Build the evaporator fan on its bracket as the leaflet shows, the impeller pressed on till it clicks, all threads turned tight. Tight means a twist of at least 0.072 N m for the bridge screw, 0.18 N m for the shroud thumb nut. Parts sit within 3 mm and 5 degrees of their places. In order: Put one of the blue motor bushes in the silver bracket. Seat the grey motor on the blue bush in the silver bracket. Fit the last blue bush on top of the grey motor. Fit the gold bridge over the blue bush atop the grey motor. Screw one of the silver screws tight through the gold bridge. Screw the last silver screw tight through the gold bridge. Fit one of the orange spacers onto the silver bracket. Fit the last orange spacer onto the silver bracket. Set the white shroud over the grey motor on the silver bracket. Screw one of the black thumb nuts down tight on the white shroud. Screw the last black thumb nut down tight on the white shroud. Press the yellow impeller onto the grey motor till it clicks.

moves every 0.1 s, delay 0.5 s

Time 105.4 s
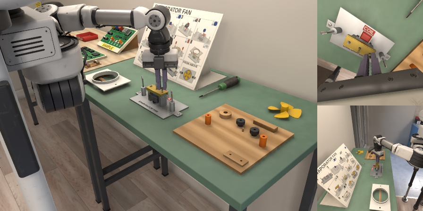C529 R498608467500600500599500488008e409550485

R500500500
hold
hold
hold
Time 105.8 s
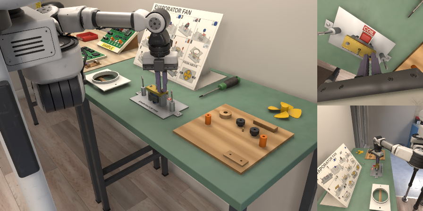C529 R498609467500600500599500488008e409551485

hold
hold
R500500500500522500500
R500500500500544500500
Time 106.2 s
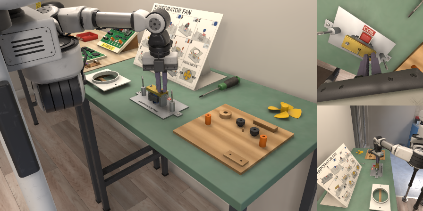C529 R498609467500600500599500488008e409551485

R500500500500556500500
R500500500500557500500
R501500500500558500500e503517504
R501500500500557500500
R501500500500557500500
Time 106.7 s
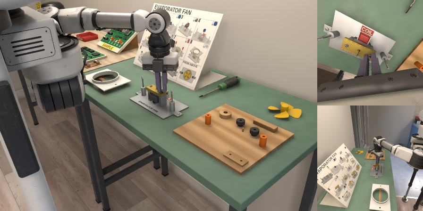C529 R498609467500600499592500460008e409553486

R501500500500557499500
R501500499500558499500e502516502
R501500499500558500500e502504501
R501500499500558500500e501497500
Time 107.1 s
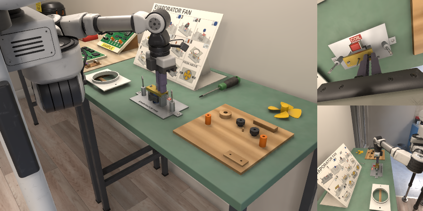C529 R497609467499600500535500406008e410559487

R501500499500557500500
R501500499499557500500
R501500499499558500500e499497500
R501500498499558500500e499492499
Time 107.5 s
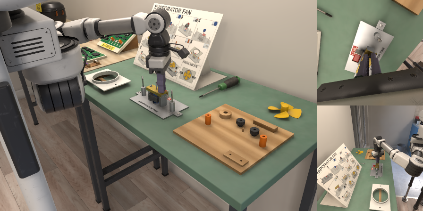C529 R497609468500600500456500410008e410564488

R500500498500558500500
R500500498500557500500
R500500498499557500500e498499500
R500500498499558500500e498493499
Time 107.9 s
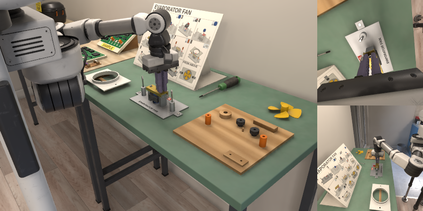C529 R498609468500600500405500469008e411564488

R500500498499558500510
R500500498500558500507
R499500499500554500500
R499500499500535500500
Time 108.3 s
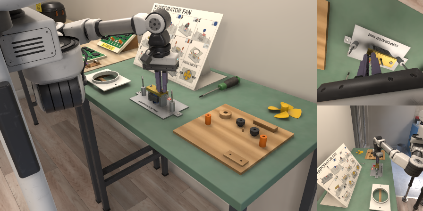C529 R498609468500600500412500547008e411564488

R500500500
hold
R500500500500496501500
R500500500500477500500
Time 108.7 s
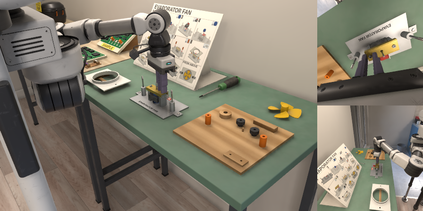C529 R498609467500600500472500596018e411566488

R500500500500456500500
R500500500500444500500
R500500500500441500500
R500500501500440500500
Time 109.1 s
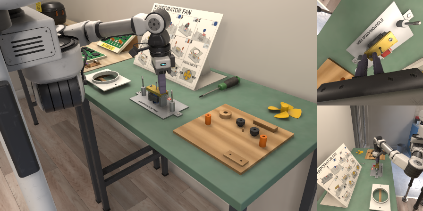C529 R498609467500600500483500598015e411566488

R500500500500441500500
R500499500500441500500
R500499500500441499500
R500500501500441499500
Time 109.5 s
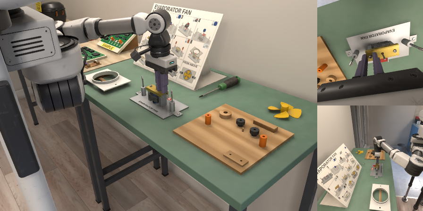C529 R498609467500600500423500564015e410562488

R500500500500441500500
R500500500499441500500
R500500500500441500500
R500500500500441500500
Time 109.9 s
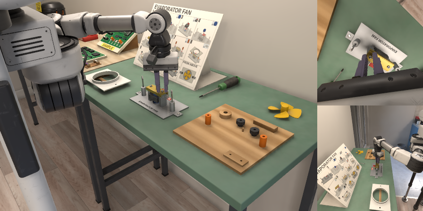C529 R498609467500600500401500486015e410555486

R500499500500441500500
R500499500500441500500
R500500500500441500500e499494498
R500500500500441500500e499498499
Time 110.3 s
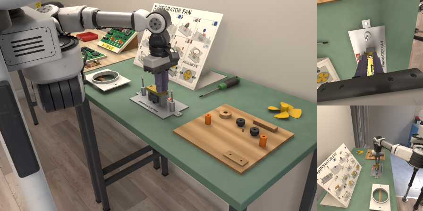C529 R498609468500600500443500418015e409548485

R500500500500441500500e499503501
R500500500500440500500e499501500
R500500500500440500500e499500500
R500500500500441500500e499503501
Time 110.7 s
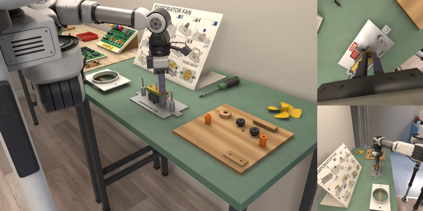C529 R498609467499600500522500403015e409542483

R500500500501441500500
R500500500500441500500e500504501
R500500500500441500485e500501500
R500500501500441500500
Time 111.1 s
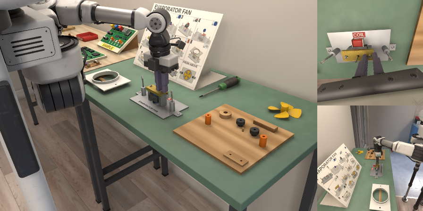C529 R498609467500600499587500452015e409542483

R500500500500445500500
R500499500500464500500
R500499500500485500500
hold
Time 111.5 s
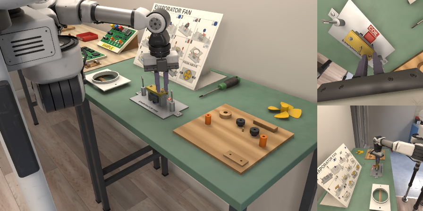C529 R498609467500600499595500532015e409543483

hold
hold
hold
hold
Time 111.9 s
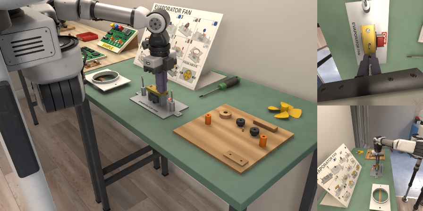C529 R498609468500600500566500575007e409537481

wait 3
R501499500500523500500
R501499500500546500500e499520508
R501499500500558500500
R500499500500559500500
R500499500500559500500
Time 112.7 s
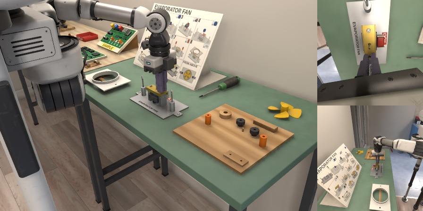C529 R498609468500600500566500575007e409537481

R500499499500559500500e500522506
R500499499500559500500
R500499499500559500500
R500499500500559500500
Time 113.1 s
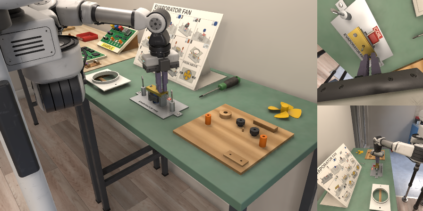C529 R498609468500600500599500514007e409545484

R500499500499560500500
R500499500499560500500
R500499500500559500500
R500499500500559500500e502519504
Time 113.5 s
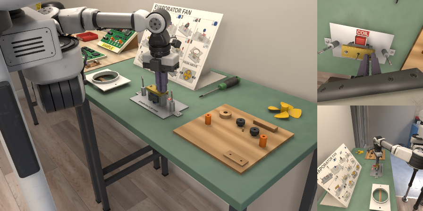C529 R498609468500600500577500436007e409553486

R500499500500559500500
R500499500500559500500e501511502
R500499500500559500500e499494499
R500499500500559500500
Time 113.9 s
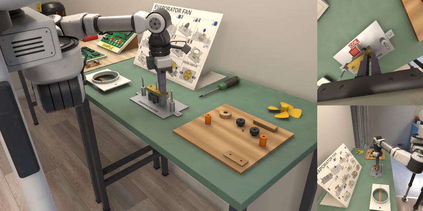C529 R498609468500600500504500400007e410559487

R500499500500559500500
R500499500500559500500e500500500
R500499500500559500500e498493499
R500499500500559500500
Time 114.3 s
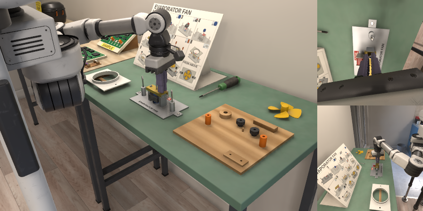C529 R498609467500600500429500430007e411563488

R500499500500559500500
R500499500500560500500e499498500
R500499500500560500510e499493499
R500499500500559500508
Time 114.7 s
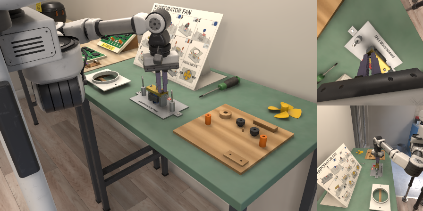C529 R498609467500600500400500505007e410563488

R500499500500555500500
R501499500500536500500
R501499500500515500500
R500500500
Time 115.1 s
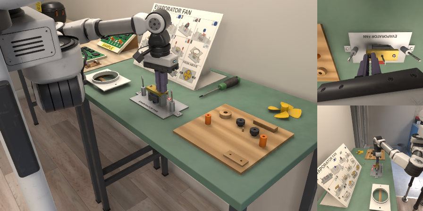C529 R498609467500600500437500578007e410563488

R499500500500496500500
R499500500500477500500
R500500500500456500500
R500500500500443500500
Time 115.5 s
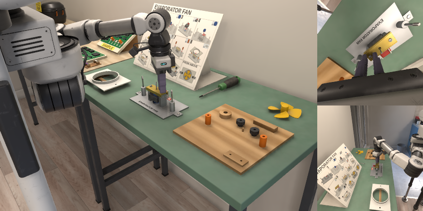C529 R498609467500600500484500599015e411565488

R500500500500441500500
R500500500500441500500
R500500500500441500500
R500500500500441500500
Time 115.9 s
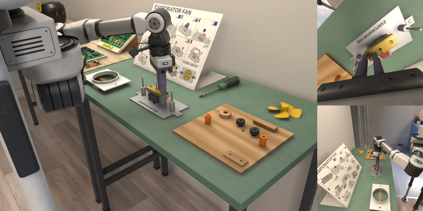C529 R498609468500600500456500590015e411564488

R500500500500441499500
R500500500500441499500
R500500500500441500500e498480495
R500499500500441500500
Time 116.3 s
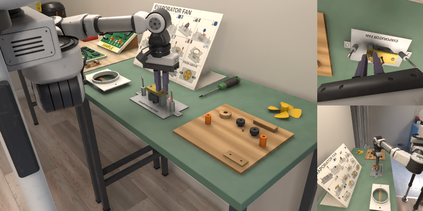C529 R498609467499600500404499528015e410557487

R500499500500440500500
R500500500500441500500
R500500500500441500500
R500500500500441499500e499497498
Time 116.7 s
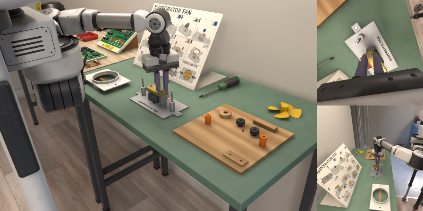C529 R498609467500600500415500448015e409550485

R500500500500441499500
R500500500500441500500e499502501
R500500500500441500500e500499500
R500500500500441500500e500499500
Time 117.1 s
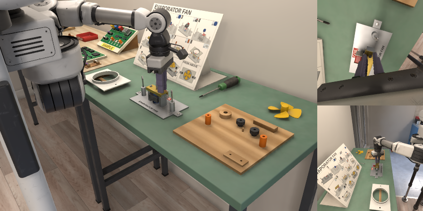C529 R498609468499600500481500402015e409542483

R500500500500440500500e500502501
R500500500500440500500
R500500500500441500500e500504501
R500500500500441500500e500501500
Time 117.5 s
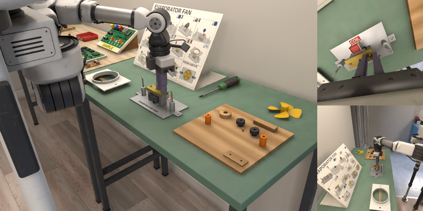C529 R498609467500600500560500420015e409542483

R500500500500441500485e500498499
R500500500500441500500e500499500
R500500500500445500500
R500500500500464500500
